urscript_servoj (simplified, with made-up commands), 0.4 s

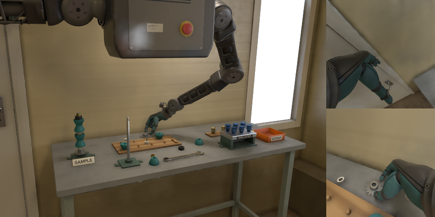R joints 28 42 -70 78 55 -12 37, 501 -162 30, -6 49 -87, 99 12 0, 24, tips 15 20 124, 15 74 125, 7 44 74, -10 40 66. L joints 18 85 14 115 83 -88 24, 456 444 598, 0 0 -100, -100 0 0, 96, tips 15 12 123, 21 -106 124, 4 -106 125, -13 -107 122. Torso joints 564. Base. Camera -863 361 509, 89 -40 -23, -41 -91 1
right: servoj([0.4892, 0.7397, -1.2191, 1.3539, 0.9587, -0.2092, 0.6485])
right: rq_move(190)
right: set_thumb([0.015, 0.020, 0.124])
right: set_index([0.015, 0.074, 0.125])
right: set_middle([0.007, 0.044, 0.074])
right: set_ring([-0.010, 0.040, 0.066])
left: servoj([0.3214, 1.4781, 0.2442, 2.0091, 1.4561, -1.5350, 0.4139])
left: rq_move(0)
left: set_thumb([0.015, 0.012, 0.123])
left: set_index([0.021, -0.106, 0.124])
left: set_middle([0.004, -0.106, 0.125])
left: set_ring([-0.013, -0.107, 0.122])
set_torso([0.564])
set_base([0.000, 0.000, 0.0000])

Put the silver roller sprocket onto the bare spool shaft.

right: servoj([0.5592, 0.6997, -1.3269, 1.2941, 1.0669, -0.1679, 0.5668])
right: rq_move(187)
right: set_thumb([0.015, 0.019, 0.125])
right: set_index([0.015, 0.075, 0.125])
right: set_middle([0.007, 0.044, 0.075])
left: servoj([0.3218, 1.4790, 0.2431, 2.0089, 1.4570, -1.5333, 0.4145])
set_base([0.000, 0.000, -0.0001])
